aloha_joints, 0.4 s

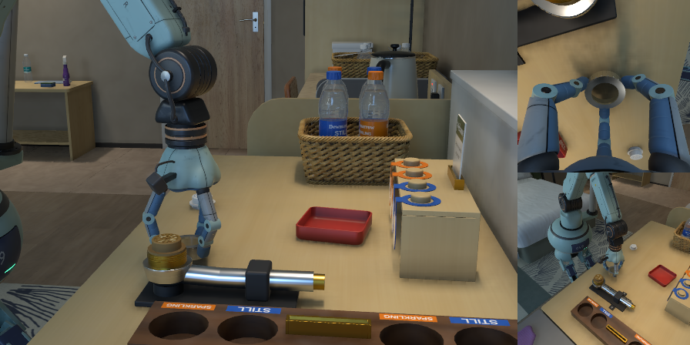R joints 4 23 110 1 36 -153, 437 -30 829, 0 0 -100, -86 51 0, 51, tips 0 -32 145, 30 19 146, -27 17 145. Torso joints 201. Base. Camera 857 -861 1179, -34 91 -25, 94 35 -1
[0.062, 0.406, 1.918, 0.013, 0.635, -2.676, 0.36, 0.000, -0.032, 0.145, 0.030, 0.019, 0.146, -0.027, 0.017, 0.145, 0.201, 0.000, 0.000, 0.000]

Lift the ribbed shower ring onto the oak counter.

[0.063, 0.431, 1.923, 0.017, 0.602, -2.680, 0.25, 0.000, -0.002, 0.132, -0.006, -0.006, 0.124, 0.009, -0.003, 0.123, 0.201, 0.000, 0.000, 0.000]
